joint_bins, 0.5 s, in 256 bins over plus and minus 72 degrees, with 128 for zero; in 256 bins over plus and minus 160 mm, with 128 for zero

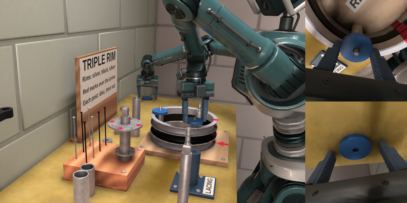R joints 91 40 -122 46 -88 67 -91, 593 -499 18, 6 -33 -94, 98 18 0, 79. L joints 128 21 -120 132 -66 62 34, 270 84 130, -7 8 -99, -86 -51 1, 54. Torso joints 447. Base. Camera 176 1013 456, 24 -93 -29, -96 -26 4

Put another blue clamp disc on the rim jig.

128 128 128 128 128 128 128 184 126 127 126 128 125 126 129 103 128 128 128 128
